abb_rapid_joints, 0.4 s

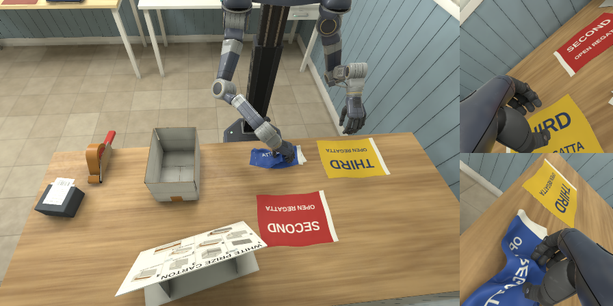R joints 12 48 -54 54 70 -71 -67, 533 1 839, 1 0 -100, 0 100 0, 37, tips 15 21 124, 21 73 126, 4 73 125, -12 74 122, -28 75 109. L joints 66 28 -62 118 22 -81 11, 488 260 992, 17 0 -98, -98 0 -17, 37, tips 15 -21 124, 21 -73 125, 4 -73 125, -12 -73 121, -28 -76 109. Torso joints 629. Base. Camera 1090 -307 1745, -54 6 -84, 5 100 3
T_ROB_R: MoveAbsJ [11.7,48.2,-53.6,54.3,70.2,-71.3,-67.3], vmax, fine, tool0;
T_ROB_R: g_MoveTo 36.9;
T_ROB_R: Set_thumb [14.6,20.9,124.3];
T_ROB_R: Set_index [21.3,72.8,125.5];
T_ROB_R: Set_middle [4.0,72.9,125.1];
T_ROB_R: Set_ring [-12.5,73.5,121.8];
T_ROB_R: Set_little [-27.8,75.3,108.9];
T_ROB_L: MoveAbsJ [65.9,28.3,-62.2,117.9,21.6,-81.2,11.1], vmax, fine, tool0;
T_ROB_L: g_MoveTo 37.1;
T_ROB_L: Set_thumb [14.7,-20.7,124.1];
T_ROB_L: Set_index [20.9,-73.0,125.2];
T_ROB_L: Set_middle [4.2,-72.8,125.3];
T_ROB_L: Set_ring [-12.3,-73.5,121.4];
T_ROB_L: Set_little [-27.8,-75.7,109.0];
Set_torso [628.9];
Set_base [0.0,0.0,0.0];

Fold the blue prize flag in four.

T_ROB_R: MoveAbsJ [10.5,47.0,-53.2,50.9,70.4,-69.0,-70.3], vmax, fine, tool0;
T_ROB_R: g_MoveTo 37.0;
T_ROB_R: Set_thumb [14.4,20.6,123.9];
T_ROB_R: Set_index [21.9,73.1,126.1];
T_ROB_R: Set_ring [-12.5,73.4,121.7];
T_ROB_R: Set_little [-27.7,75.4,108.8];
T_ROB_L: g_MoveTo 37.4;
T_ROB_L: Set_thumb [14.9,-20.5,124.1];
T_ROB_L: Set_middle [4.2,-72.8,125.2];
T_ROB_L: Set_ring [-12.2,-73.5,121.4];
T_ROB_L: Set_little [-27.8,-75.9,109.0];
Set_base [0.0,-0.1,0.0];
